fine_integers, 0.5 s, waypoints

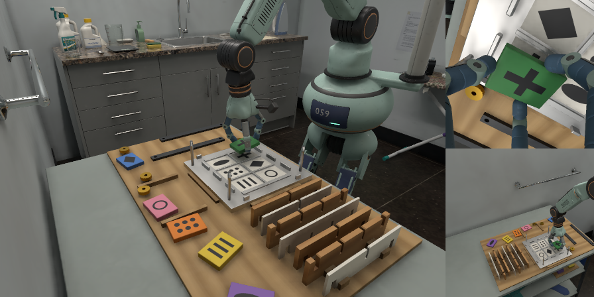R 477 -64 70, -16 4 -99, 95 -26 -16, 58, tips 0 -35 146, 32 18 146, -33 19 146. Base. Camera 1083 412 446, -64 -61 -46, -68 73 -1
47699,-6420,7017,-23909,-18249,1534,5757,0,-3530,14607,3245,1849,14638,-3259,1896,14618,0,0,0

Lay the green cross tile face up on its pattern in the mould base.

47780,-6343,5993,-23857,-18422,1402,4262,0,-2919,14458,2261,1406,14422,-2345,1381,14374,1,0,0
